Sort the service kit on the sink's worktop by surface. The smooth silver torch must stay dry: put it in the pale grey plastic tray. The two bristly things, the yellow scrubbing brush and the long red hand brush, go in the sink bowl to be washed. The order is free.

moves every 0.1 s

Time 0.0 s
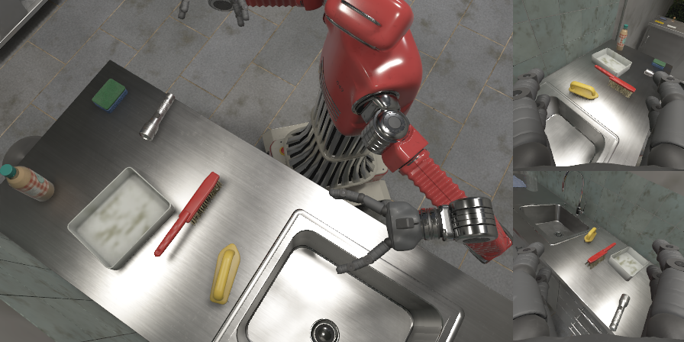C571 R474707421503525403406467489126t518426647i518574647m482574647r482426647e473772496 L542706291406535498495490599126t518574647i518426647m482426647r482574647e639755296

R501499500 L501499500
R501496500e501496506 L501496500e505495503
R502488500e504486515 L502489501e511485508
R503479501500500501500e506476521 L503480501e515474510
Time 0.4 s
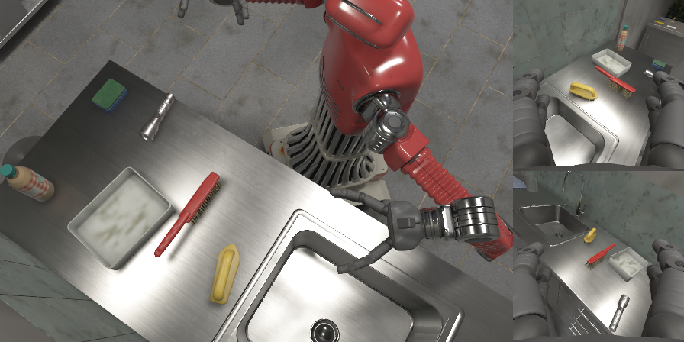C571 R474704421503525403406467489126t518426647i518574647m482574647r482426647e474769499 L542703291406535498494490599126t518574647i518426647m482426647r482574647e641752298

R503472502e507469520 L503473501500500501500e513468509
R501472501e507469516 L502472500e510467506
R500474500e506471513 L500473500e508469504
R500478500e506476511 L499477500e507473504
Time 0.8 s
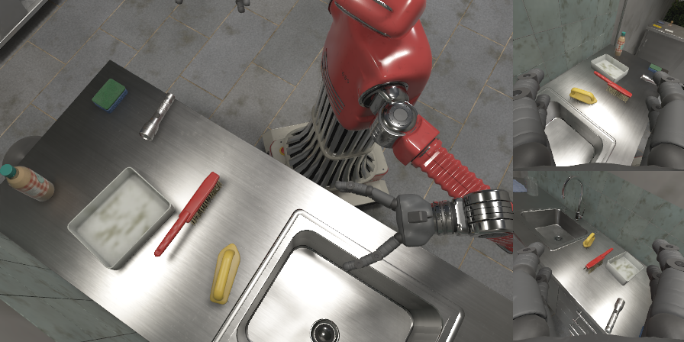C571 R474693421503525403406467489126t518426647i518574647m482574647r482426647e476756506 L542692291406534498495490599126t518574647i518426647m482426647r482574647e646739300

R499480500e506478510 L499480500e506474503
R499485500e507483510 L500485500500500500500e508477505
R499492500500500499500e506489510 L499491499e507484505
hold
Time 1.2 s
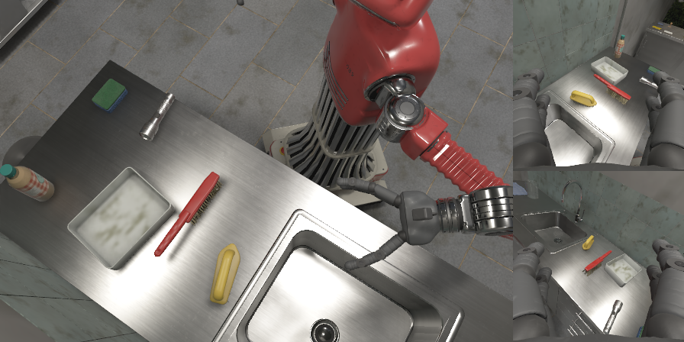C571 R474689421503525403406467489126t518426647i518574647m482574647r482426647e479748510 L542687291406535498495490599126t518574647i518426647m482426647r482574647e649729302

hold
L500499500
hold
hold
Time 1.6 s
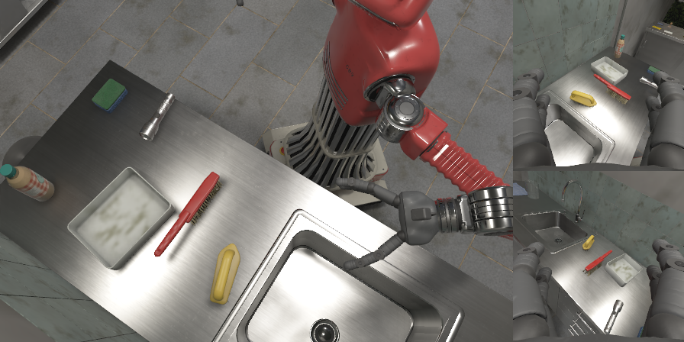C571 R474689421503525403406467489126t518426647i518574647m482574647r482426647e479748510 L542687291406535498495490599126t518574647i518426647m482426647r482574647e649729302

Le495505495
Le489509490
Le484513486
Le484512487
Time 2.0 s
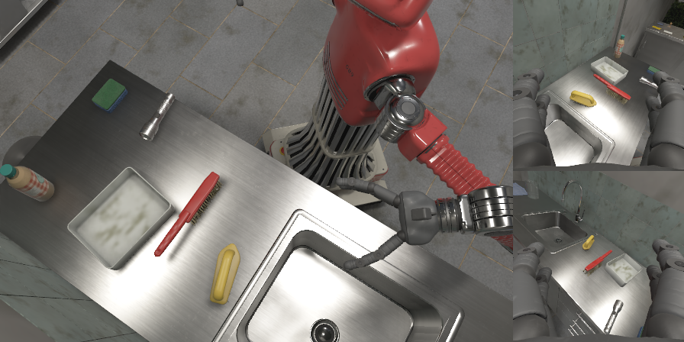C571 R474689421503525403406467489126t518426647i518574647m482574647r482426647e479748510 L542687291406534498495490599126t518574647i518426647m482426647r482574647e645733299

Le483511487
L500499500t500499500i500501500m500501500r500499500e485510489
L493502506500499499500t500495500i500505500m500505500r500495500e489505492
R500499500 L483507512500497498500t500492500i500508500m500508500r500492500e491498494
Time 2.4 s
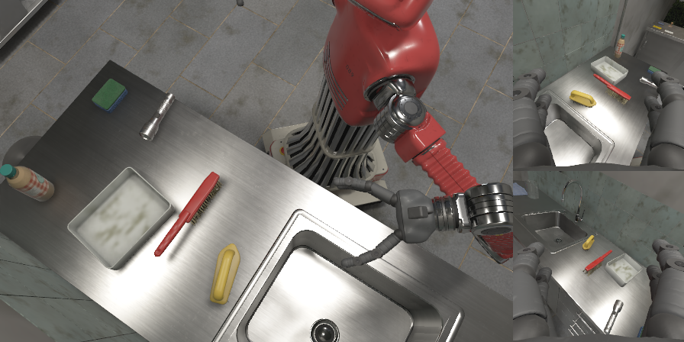C571 R474689421503525403406467489126t518426647i518574647m482574647r482426647e479748510 L540688292406535497493490599126t518571647i518429647m482429647r482571647e639736294

L472511519499496498500t500490500i500510500m500510500r500490500
L464514524499495498500t500490500i500510500m500510500r500490500
L460517527500494497500t500498501i500503501m500503501r500497501
L458517529500494497500t500492502i500516502m500516502r500485502
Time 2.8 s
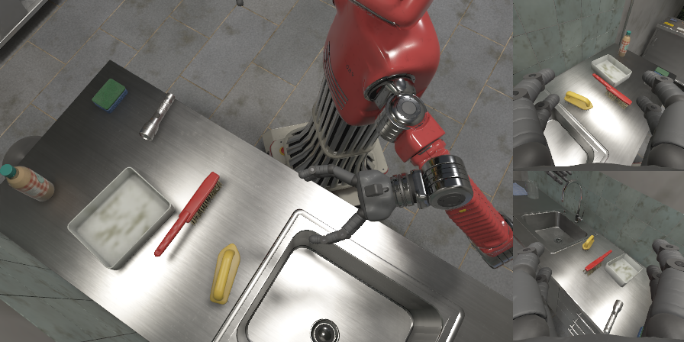C571 R474689421503525403406467489126t518426647i518574647m482574647r482426647e479748510 L524695302409539490485491599108t518562647i518438647m482438647r482562647e634732291

L456519530500494497500t500504500i500501500m500501500r500499500e451490478
L457518529500494498500t500501499i500501499m500501499r500499499e435498475
L457518529500494498500t500500498r500504498e420503476
L457517529500494497500t500491500i500512500m500512500r500488500e411506482
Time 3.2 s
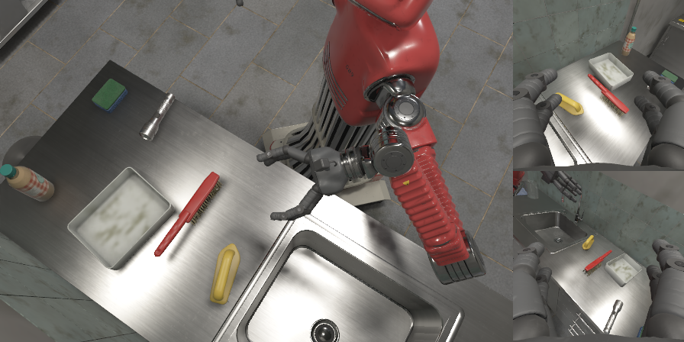C571 R474689421503525403406467489126t518426647i518574647m482574647r482426647e479748510 L506703314411542482477492597103t518560647i518442647m482442647r482558647e608730281

L457518529500494497500t500499499i500499499m500499499r500501499
L457518529500495498500t500500499r500502500
L457518530500495498500t500502499i500493499m500493499
L456517530500495498500
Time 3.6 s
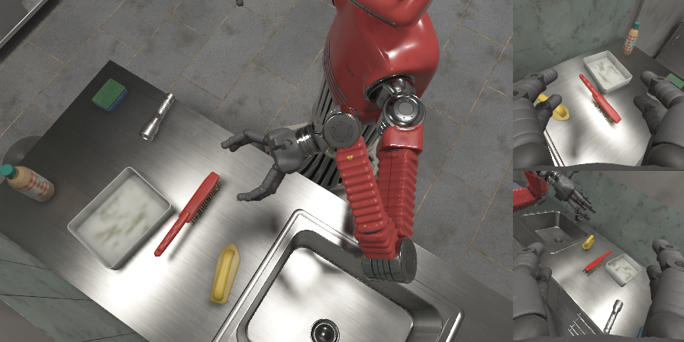C571 R474689421503525403406467489126t518426647i518574647m482574647r482426647e479748510 L488711325415546476469493595101t518558646i518442646m482442646r482558647e573732280

L456517530500495498500
L458517529500495498500
L457518530500495498500
L456518530500495498500e450503528
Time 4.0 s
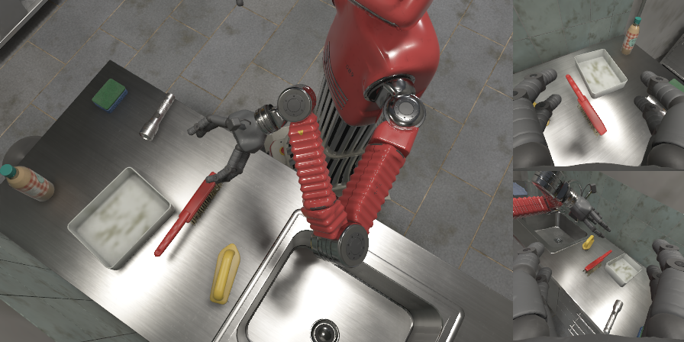C571 R474689421503525403406467489126t518426647i518574647m482574647r482426647e479748510 L469719337418549470462494592101t518558646i518442646m482442646r482558647e546734290

L458518529500495498500e457502528
L459518529500495498500e460501530
L459519530501495498500
L459520530501495498500e462510537
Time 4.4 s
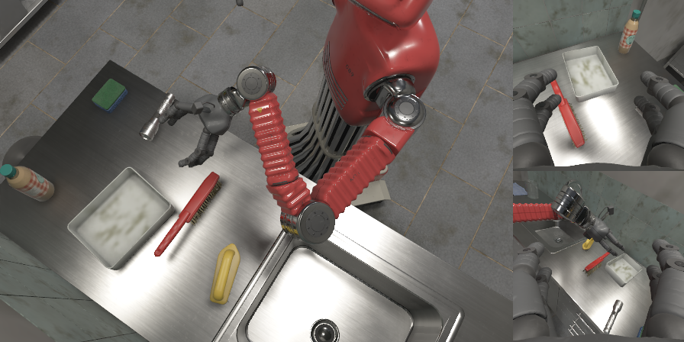C571 R474689421503525403406467489126t518426647i518574647m482574647r482426647e479748510 L452728349423552464455495589101t518558646i518442646m482442646r482558647e529735302

L460523531501494497500e464512539
L462525531501493497500e468509539
L464526532501492497500e471506541
L467528531501491497500e474506542
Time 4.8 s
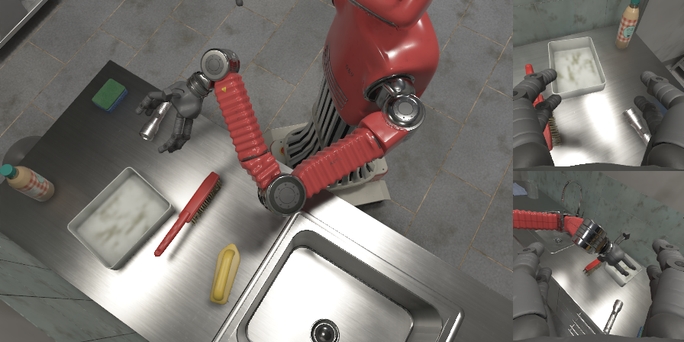C571 R474689421503525403406467489126t518426647i518574647m482574647r482426647e479748510 L436739361430556456445496583101t518558646i518442646m482442646r482558647e515738319

L469531532502489496500
L471534533502488495500
L474535532503487495500e480514555
L477537531504486495500e484523561
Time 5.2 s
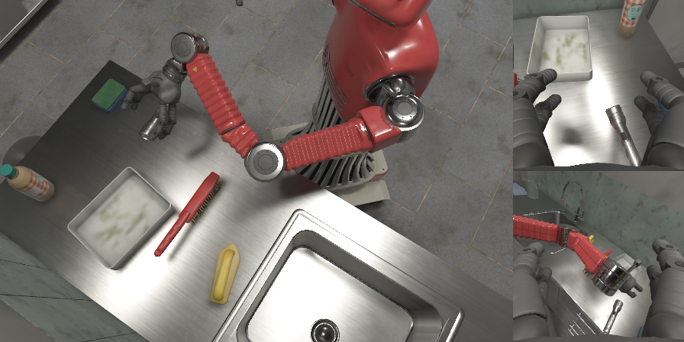C571 R473689421503525403406467489126t518426647i518574647m482574647r482426647e479748510 L425752373441562448432498573101t518558646i518442646m482442646r482558647e505742341

L482538530504485495500e489528565
L487538528504485495500e494526565
L491533523504486495500e500520558
L495525516504489497500e502512544
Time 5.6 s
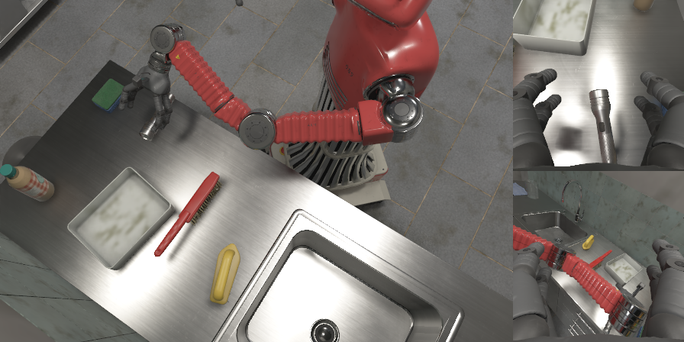C571 R473689421503525403406467489126t518426647i518574647m482574647r482426647e479748510 L419768384459569441418500557101t518558646i518442646m482442646r482558647e502752367

L498514509502494498500e503506525
hold
hold
hold
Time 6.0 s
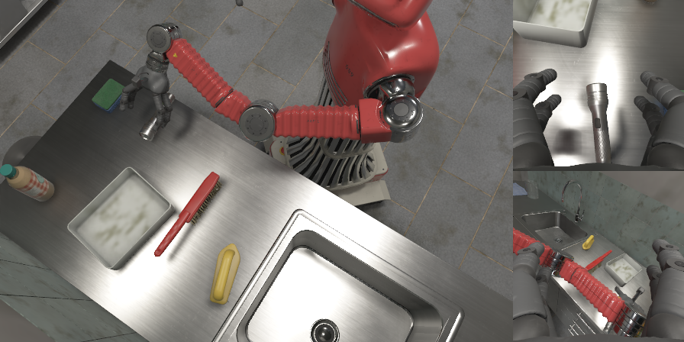C571 R473689421503525403406467489126t518426647i518574647m482574647r482426647e479748510 L418772386463571440415501553101t518558646i518442646m482442646r482558647e502753374

hold
hold
L501498500
L502497500
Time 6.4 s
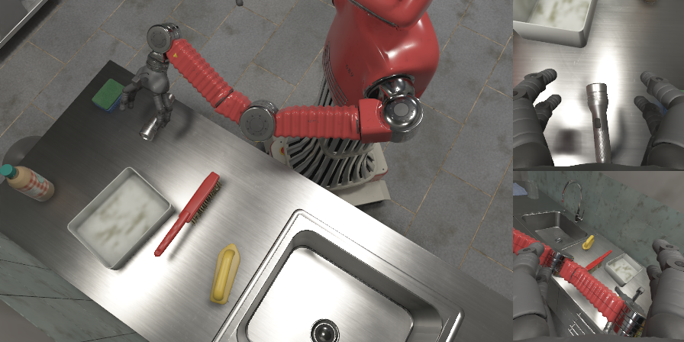C571 R474689421503525403406467489126t518426647i518574647m482574647r482426647e479748510 L418772386463571440415501553101t518558646i518442646m482442646r482558647e502753374

hold
hold
hold
L499507498t500493500i500503500m500503500r500498499
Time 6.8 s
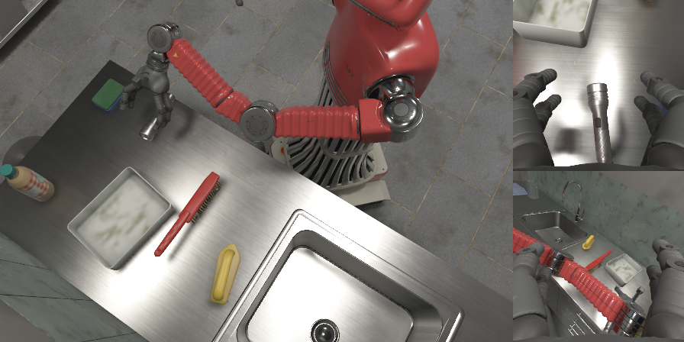C571 R474689421503525403406467489126t518426647i518574647m482574647r482426647e479748510 L418772386463571440415501553101t518558646i518442646m482442646r482558647e502753374

L498516495500500501500t500489500i500507500m500507500r500495499
L497525493t500487500i500510500m500510500r500492499e504519498
L497528494i500511500m500511500r500490500e505521501
L498528496i500511500m500511500r500489500e506520503
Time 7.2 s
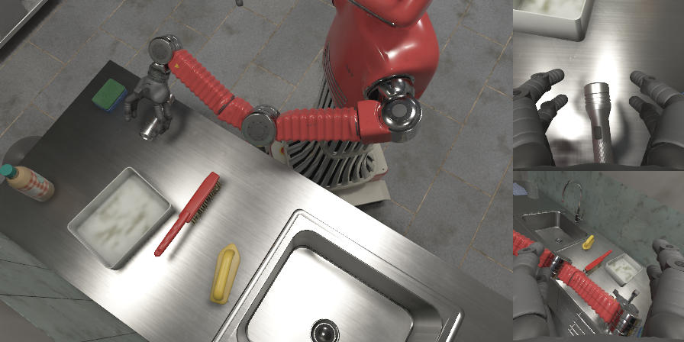C571 R473689421503525403406467489126t518426647i518574647m482574647r482426647e479748510 L417783384463571440415500553077t518545646i518452646m482452646r482549646e504759373

L500524498t500498500i500512500m500512500r500488500e505517502
L501519499t500497500i500512500m500512500r500488500e505514502
L501515500t500494500i500512500m500512500r500488500e504511502
L500507500t500493500i500512500m500512500r500488500e502506502
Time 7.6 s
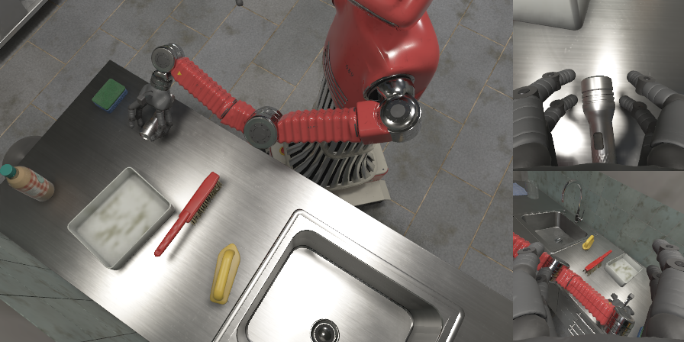C571 R474689421503525403406467489126t518426647i518574647m482574647r482426647e479748510 L417791383463571440415500553059t518540646i518466646m482466646r482535646e505765374

Lt500491500i500512500m500512500r500488500
Lt500490500i500512500m500512500r500489500
Lt500489500i500511500m500511500r500489500
Lt500489500i500505500m500499500r500501500
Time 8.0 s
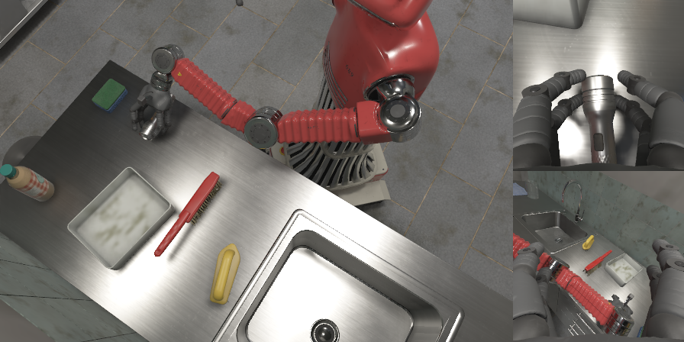C571 R474689421503525403406467489126t518426647i518574647m482574647r482426647e479748510 L416791383463571440415500553035t518528646i518478647m482474648r482528647e506766374

Lt500489501i500499500
Lt500499500i500505498m500508498r500493498
Lt500494497i500518493m500521493r500479494
Lt500486492i500531486m500534486r500466487
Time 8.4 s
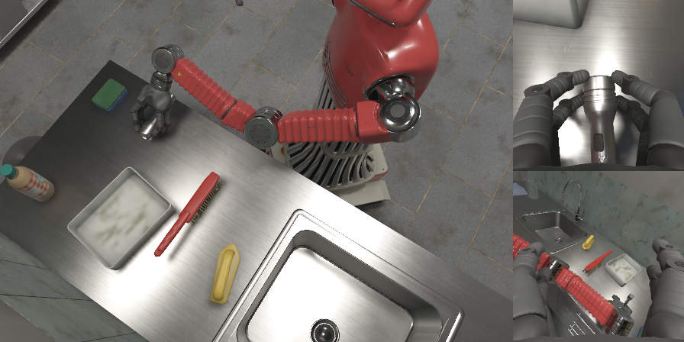C571 R474689421503525403406467489126t518426647i518574647m482574647r482426647e479748510 L416791383463571440415500553021t518521645i518484644m482477647r482529647e506766374

Lt500479490i500535482m500540480r500458481
Lt500484493i500530484r500457480
L501496500t500487494i500525487m500534483r500460482
L501491500t500492497i500518492m500527489r500468488
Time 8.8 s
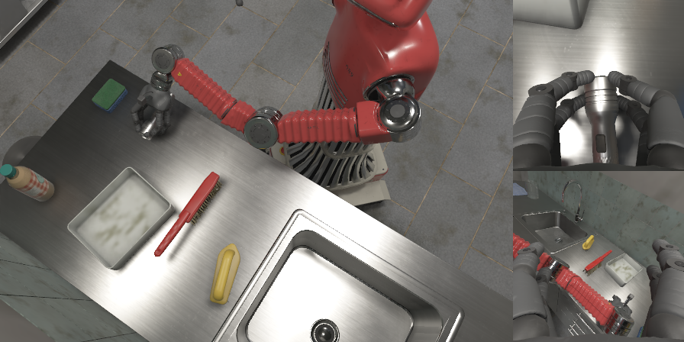C571 R473689421503525403406467489126t518426647i518574647m482574647r482426647e479748510 L416791383463571440415500553015t519518644i518487644m482479646r482529647e506766374

L501484501
L501473501r500466487
L502464501t500491496i500519491m500529487r500464485
L501461501t500488495i500523489m500532485r500460483
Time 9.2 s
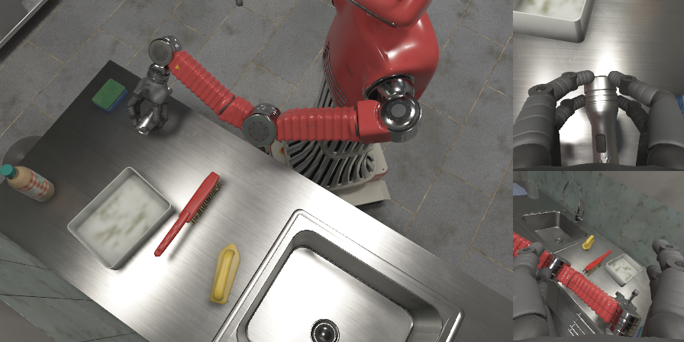C571 R473689421503525403406467489126t518426647i518574647m482574647r482426647e479748510 L416779383462570440415500553015t519518644i518487644m482478646r482529647e504761374

L501467500t500486494i500526486m500536482r500457480
L501478500t500484493i500527485m500537481r500456479
Lt499486494r500457480
Lt499488495i500527485m500537480
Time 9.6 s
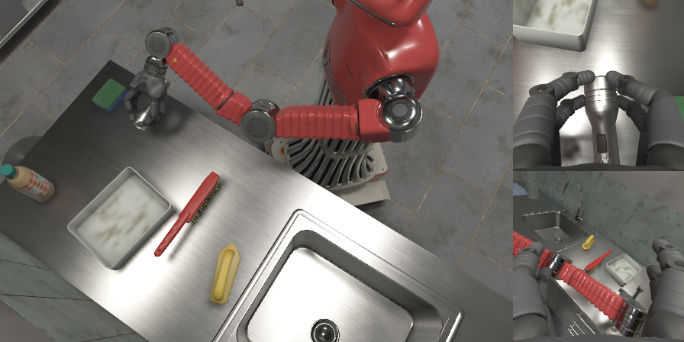C571 R474689421503525403406467489126t518426647i518574647m482574647r482426647e479748510 L416773383463571440415500553012t519515643i518488644m482479646r482529647e503757375

L501498500
L501497498m500537481
L498495489501501500500
L494493476501503500500e500500478
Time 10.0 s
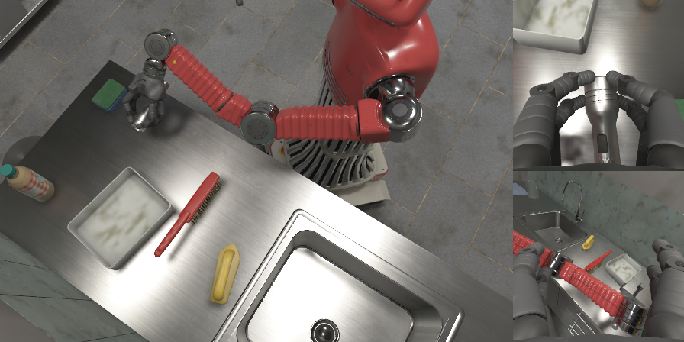C571 R474689421503525403406467489126t518426647i518574647m482574647r482426647e479748510 L416772380462571441416500554011t519516643i518488644m482479646r482529647e503757374

L491491463500505500500e500500468
L489489454500507500500
L487490449501507500500
L486491448501507500500
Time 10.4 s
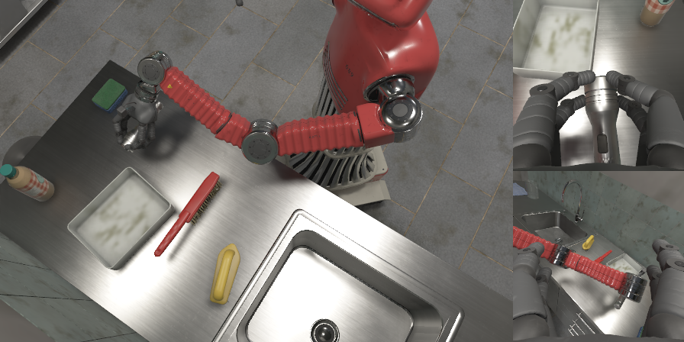C571 R474689421503525403406467489126t518426647i518574647m482574647r482426647e479748510 L411769364457571444420500560011t519516643i518489644m482479646r482529647e503757360

L486492447500507500500
L487493447500507500500
L487494447500506501500e505495469
L486496448500506501500e505492471
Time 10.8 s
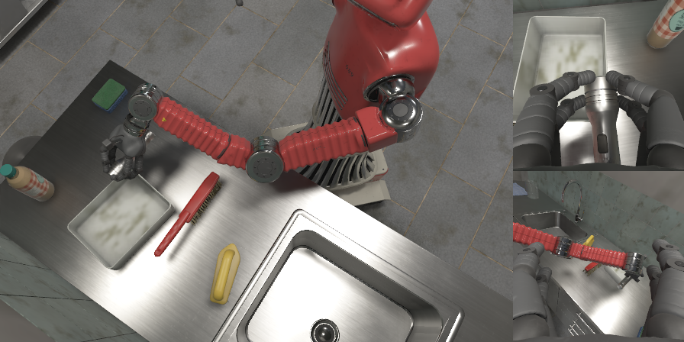C571 R474689421503525403406467489126t518426647i518574647m482574647r482426647e479748510 L404767339451571449427500568011t519516643i518489644m482479646r482529647e505756347

L487497448500506500500
L487500449500506500500
L487505449500507500500t499489496i501526485m501536481r501456479
L487512452501508500500
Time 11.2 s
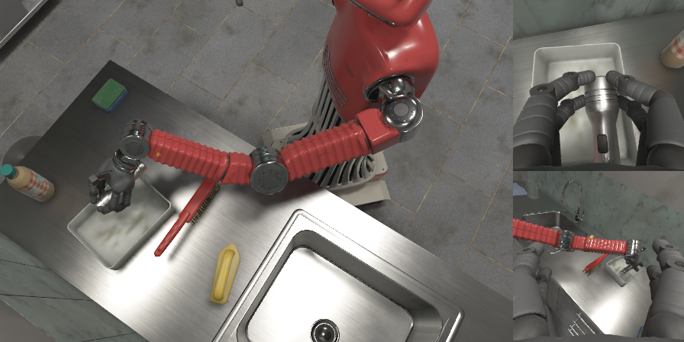C571 R474689421503525403406467489126t518426647i518574647m482574647r482426647e479748510 L398769318447571453434500575011t519516643i518489644m482479646r482529647e507752339

L489523461501509500500
L491534474500510501500
L495537486500508501500
L498532493500505500500
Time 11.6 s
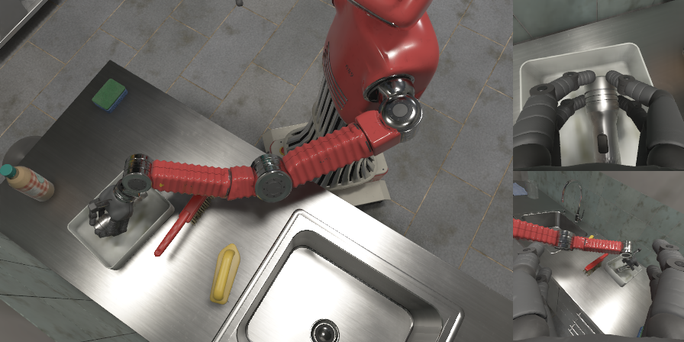C571 R473689421503525403406467489126t518426647i518574647m482574647r482426647e479748510 L394783308442571460443499582011t519516643i518489644m482479645r482529647e509756335

L500523499
L501517501500501500500
L501508501
hold
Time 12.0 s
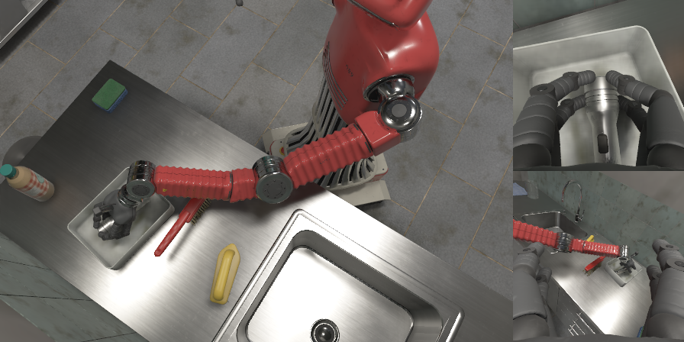C571 R473689421503525403406467489126t518426647i518574647m482574647r482426647e479748510 L394790308441571461444500583011t519516643i518489644m482479645r482529647e510760335

hold
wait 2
Lt499492497i501520489m501528488r501465486
Lt500497499i500507497m500510497r500487497
Lt500501500i500499500m500500501r500500501
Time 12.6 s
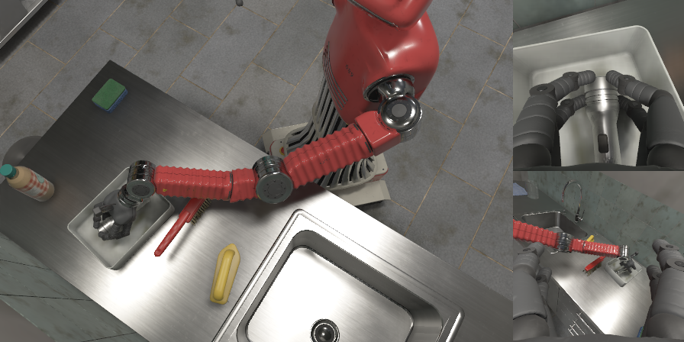C571 R473689421503525403406467489126t518426647i518574647m482574647r482426647e479748510 L394790308441571461444499583012t519516643i518488644m482479646r482531647e510760335

Lm500499500r500500499
Lt500501500i500499500r500500499
Lt500502500i500499500m500500499
Lt500504500i500497500m500499499r500501500
